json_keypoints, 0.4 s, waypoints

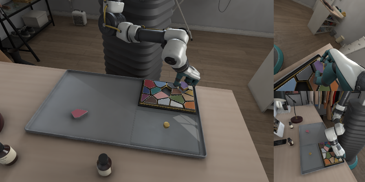R 387 -223 42, 0 0 -100, 61 79 0, 20, tips 17 22 107, 17 70 108, 6 45 63, -10 43 56, -22 42 51. Base. Camera 498 -823 544, -37 62 -70, 83 55 5
{"arm": {"points": [386.9, -222.8, 161.6, 374.8, -239.2, 41.7, 399.4, -207.6, 41.5], "thumb": [16.7, 22.3, 106.9], "index": [16.8, 69.8, 108.0], "middle": [6.3, 45.1, 63.1], "ring": [-10.2, 42.9, 56.3], "little": [-22.1, 42.0, 51.2]}, "base": [0.0, 0.0, 0.000]}

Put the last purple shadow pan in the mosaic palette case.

{"arm": {"points": [386.5, -221.2, 148.4, 379.1, -231.5, 28.4, 394.2, -211.8, 28.4], "thumb": [16.7, 27.7, 104.8], "index": [18.1, 61.8, 105.1], "middle": [6.3, 45.1, 63.0], "ring": [-10.4, 42.8, 56.9], "little": [-21.8, 42.0, 51.0]}, "base": [0.0, -0.1, 0.000]}
